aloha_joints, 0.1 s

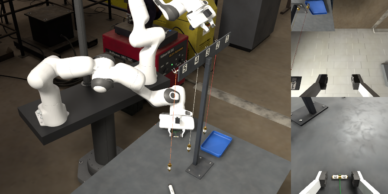R joints 35 73 27 63 -80 78 -49, 618 117 15, 54 -52 -66, -70 -72 0, 46. L joints 11 -41 -14 143 -32 28 29, 528 409 565, 76 16 -63, -20 98 0, 46. Camera 1590 -915 1259, -63 52 -57, 63 77 1
[0.185, -0.708, -0.252, 2.503, -0.565, 0.486, 0.507, 0.57, 0.609, 1.268, 0.472, 1.091, -1.390, 1.363, -0.859, 0.57]

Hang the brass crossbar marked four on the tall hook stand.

[0.185, -0.708, -0.252, 2.503, -0.565, 0.486, 0.507, 0.57, 0.608, 1.267, 0.471, 1.096, -1.391, 1.361, -0.856, 0.01]
